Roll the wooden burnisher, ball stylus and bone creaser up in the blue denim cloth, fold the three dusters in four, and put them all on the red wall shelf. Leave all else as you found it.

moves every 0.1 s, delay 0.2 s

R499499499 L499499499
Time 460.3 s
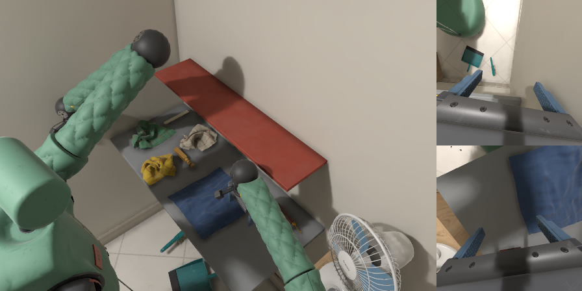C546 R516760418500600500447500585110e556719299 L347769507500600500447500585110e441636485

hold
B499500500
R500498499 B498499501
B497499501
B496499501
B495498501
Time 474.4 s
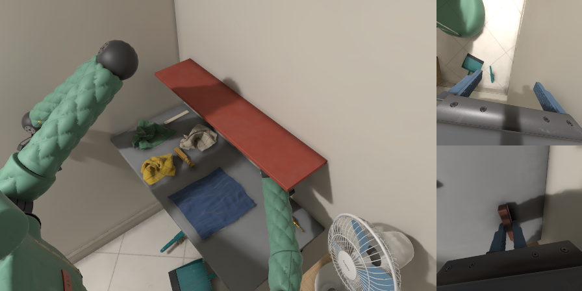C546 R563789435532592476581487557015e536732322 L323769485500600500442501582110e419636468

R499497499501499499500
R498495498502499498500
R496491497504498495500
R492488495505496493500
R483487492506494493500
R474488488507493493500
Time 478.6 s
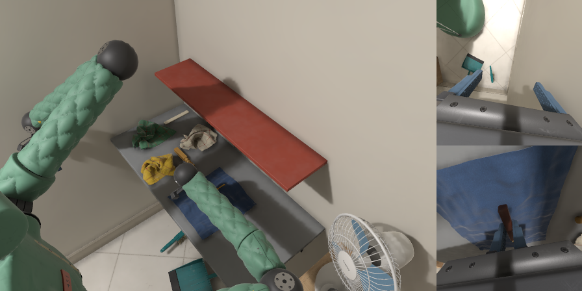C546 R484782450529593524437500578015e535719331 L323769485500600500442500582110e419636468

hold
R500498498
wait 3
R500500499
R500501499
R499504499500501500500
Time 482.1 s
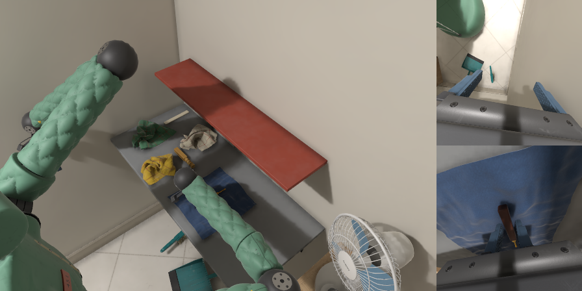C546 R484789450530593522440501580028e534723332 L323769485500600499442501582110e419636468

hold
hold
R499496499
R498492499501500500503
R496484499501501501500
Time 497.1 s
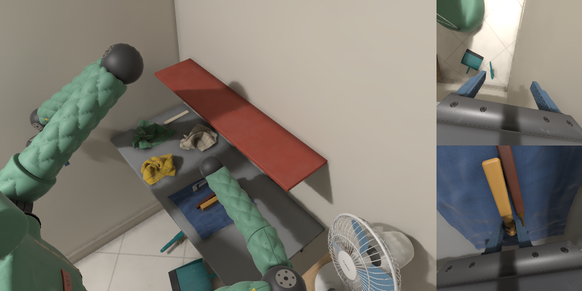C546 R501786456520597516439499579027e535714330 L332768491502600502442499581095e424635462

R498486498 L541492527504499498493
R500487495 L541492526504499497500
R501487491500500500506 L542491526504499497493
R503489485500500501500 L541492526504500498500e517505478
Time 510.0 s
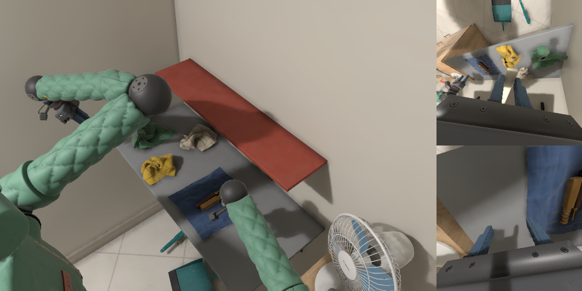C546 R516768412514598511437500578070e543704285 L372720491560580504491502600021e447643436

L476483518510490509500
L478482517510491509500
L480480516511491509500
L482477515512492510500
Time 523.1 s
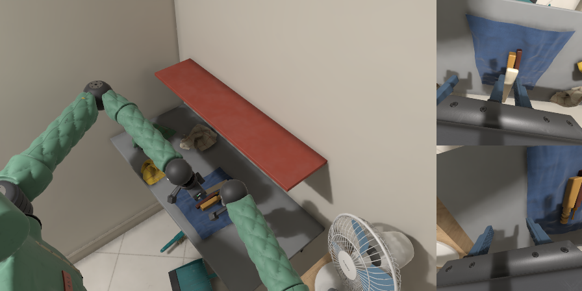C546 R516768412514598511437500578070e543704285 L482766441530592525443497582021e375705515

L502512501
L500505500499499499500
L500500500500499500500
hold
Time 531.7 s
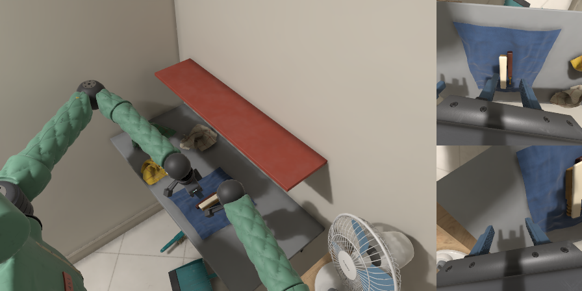C546 R514767409514599508457499590067e545704285 L477765444526594522451494587045e369705516

R493496492500518502500
R493497491500518501500
R493497491500519501496
R494496492500518502500e501501501
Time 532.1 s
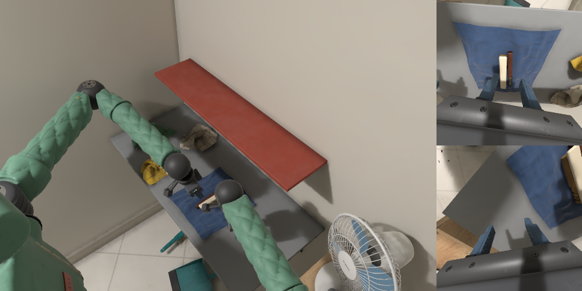C546 R511766406513599503482499598064e545704284 L477765444526594522451494587045e369705516

R494496492500518502500e500500501
R493496491499518502500
R492497491499518502497
R493496492500518502500
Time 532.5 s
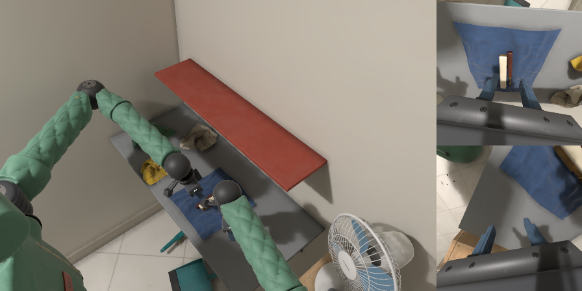C546 R509765402511599500510499600060e545704283 L477765444526594522451494587045e369704516

R493497492500518502500
R493497492500518502500
R493496492500518501496
R493496492500518501500
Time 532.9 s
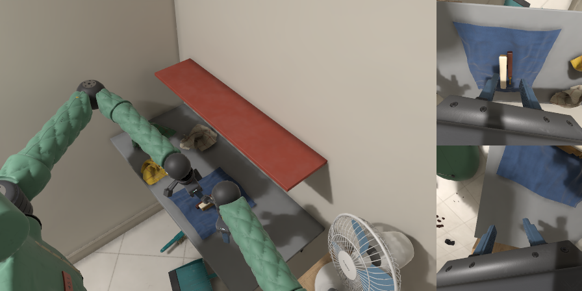C546 R506764399508600497536500593057e545705282 L477765444526594522451494587045e369704516

R493496491500519502500e500501498
R493496491499519502500
R493496492499518502497
R493496492500518502500
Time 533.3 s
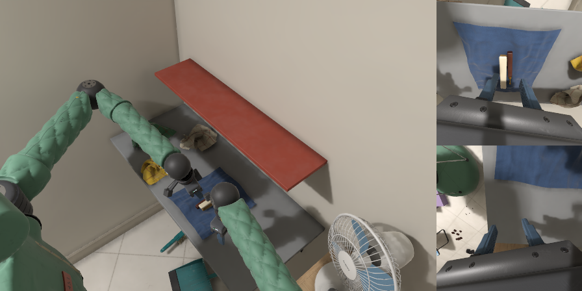C546 R504764396504600495559502581053e545705280 L477765444526594522451494587045e369704516

R493497492500518502500
R493496492500518502500
R493497492500518502497
R493496492500519502500
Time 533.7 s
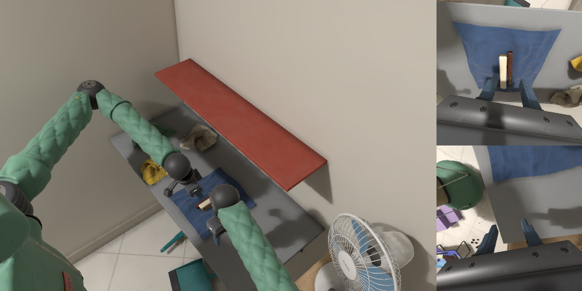C546 R501762393500600494578504562050e544705278 L477765444526594522451494587045e369704516

R492496492500518502500
R493496493500516501500e500499497
R494497494499514501500
R496497496499511501500
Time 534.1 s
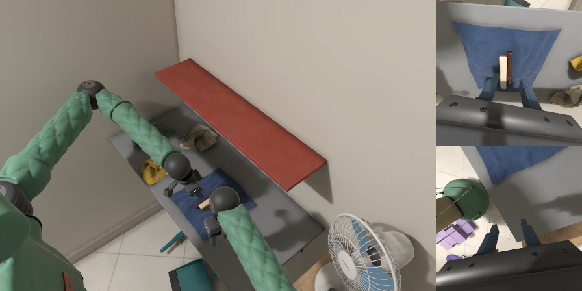C546 R498761389495600494592507539047e544706275 L477765444526594522451494587045e369704516

R497498497500506501497
R498499498500502500497
R499499499500501500497
hold
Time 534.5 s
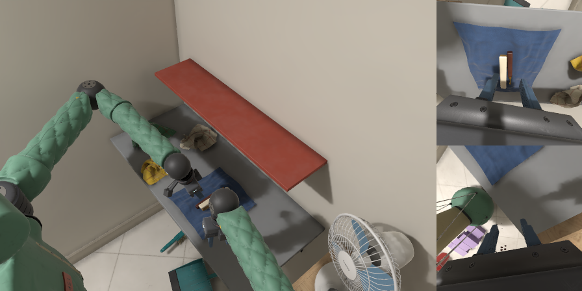C546 R497761388493600494597508524047e544705273 L477765444526594522451494587045e369705516

hold
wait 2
R498499499 L498499499
R496499498 L496499499 B503499500
R493498498 L493498498 B506498500
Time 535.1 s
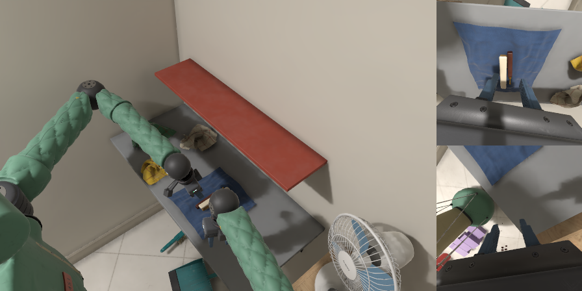C546 R497761388493600494597508524044e544705273 L477765444526594522451494587045e369705516

R492499498 L492499497 B508497500
R490499497 L490500496 B510497500
R487499495 L487499496 B512496500
R485498495 L485498495 B514495500
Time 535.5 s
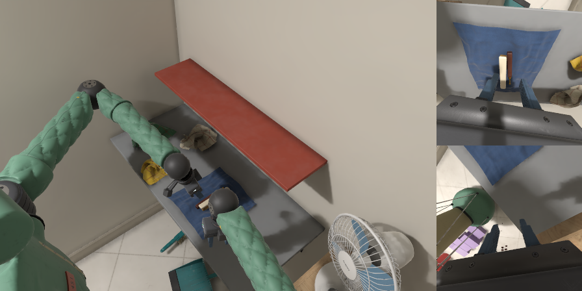C546 R497761388493600494597508524044e546705274 L477765444526594522451494587045e369705516

R485499495 L485498495 B514495500
R485499496 L485498495 B514495500
R485499496 L486499496 B514495500
R486498496 L487499496 B513495500
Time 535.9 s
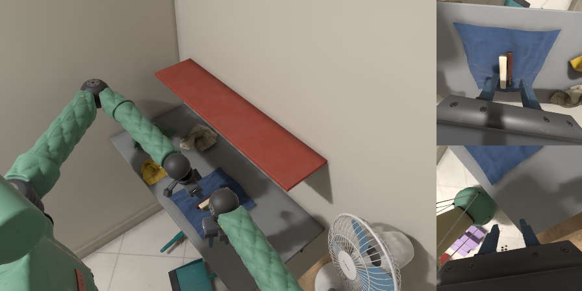C546 R497761388493600494597508524044e552706276 L477765444527594522451494587045e371705519

R489498496 L489499496 B511496500
R491498497 L490498497e497499501 B508497500
R493499498 L493498497 B506498500
R495499498 L495498498
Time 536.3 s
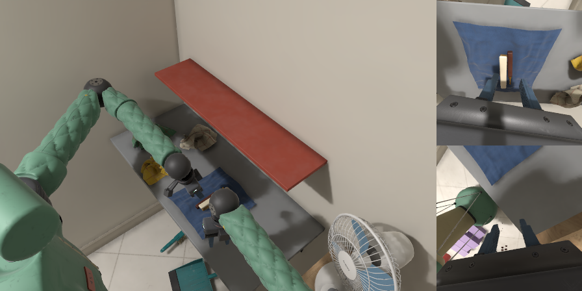C546 R497761388493600494597508524044e557706279 L477765444527594522451494587045e374706521

hold
R499498500 L498499501 B500499500
R498498502 L498499501 B500498500
R497499503 L498499502 B500496500
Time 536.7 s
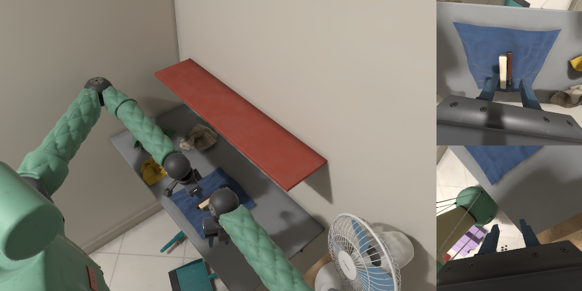C546 R497761388493600494597508524044e559706280 L477765444527594522451494587045e374705521

R496500503 L497499503 B501495500
R496499503 L496498504 B501494500
R495499505 L495499505 B501492500
R494498506e501498511 L494499506 B500491500
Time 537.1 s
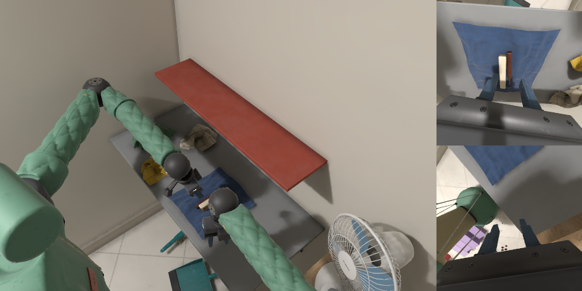C546 R496761388493600494597508524044e560706281 L477765445527594522451494587045e373705521

R493498506 L493498506 B501490500
R492498507 L492498507 B501489500
R492499508 L492499507 B501488500
R492500509 L492499508 B501488500
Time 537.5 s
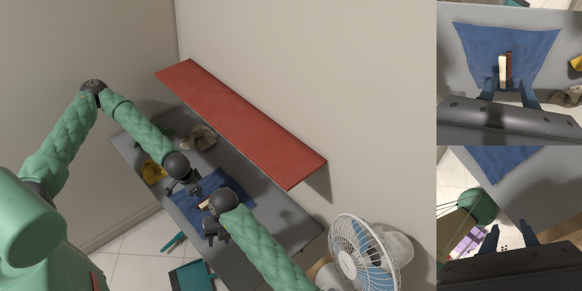C546 R497761388493600494597508524044e562705282 L477765445527594522451494587045e371705518

R491499509 L491498509 B501487500
R490499510 L490498510 B501485500
R489499510 L490499510e484499502 B502484500
R489499511 L490499511e483499501 B502484500
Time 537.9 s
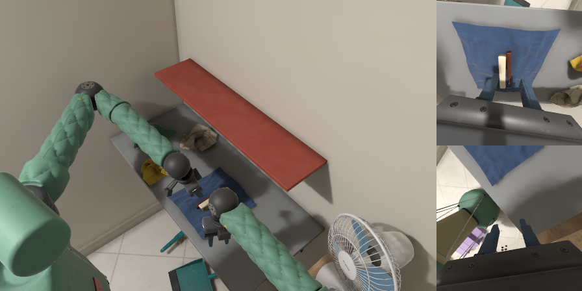C546 R496761388493600494597508524044e566705284 L476765445527594521451494587045e367706515

R490499511 L490498512e482500500 B502484500
R489499512 L489498512e481501499 B501483500
R488498512 L489498512 B501483500
R488498512 L488498511 B502483500
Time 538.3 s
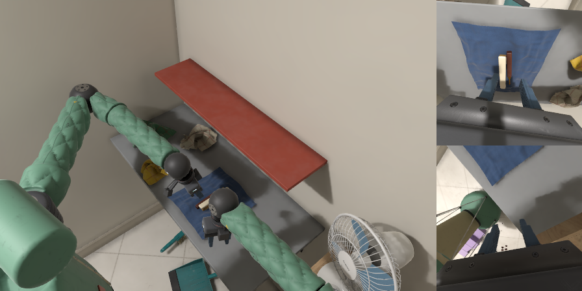C546 R497761388493600494597508523044e570705287 L477765445526594521451494587045e364705510

R489498512 L488498512 B502483500
R489499512 L489499513 B502482500
R489499512 L489499512 B502482500
R488499512 L489498512 B502482500
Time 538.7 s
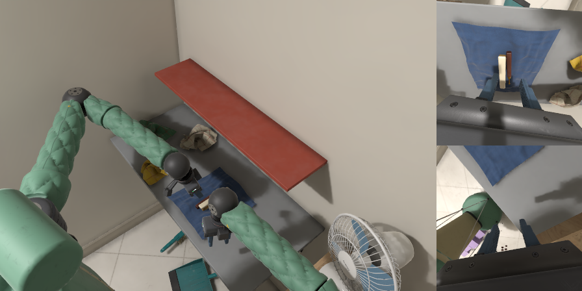C546 R496761388493600494597508524044e574706290 L476765445526594521451494587045e359705504

R489499511 L490498511 B501483500
R488498512 L489498512 B501483500
R489498512 L488498511 B502483500
R489499511e496499518 L489499511 B502484500
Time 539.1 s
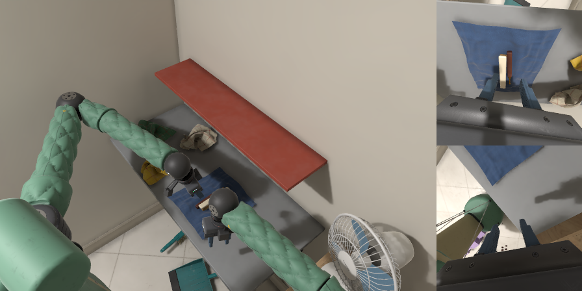C546 R496761388493600494597508524044e577706292 L477765445526594521451494587045e355706497

R490499511 L490499511 B501485500
R490499510 L490499510 B501485500
R491499509 L490498509 B502486500
R492499508 L492498508 B502487500
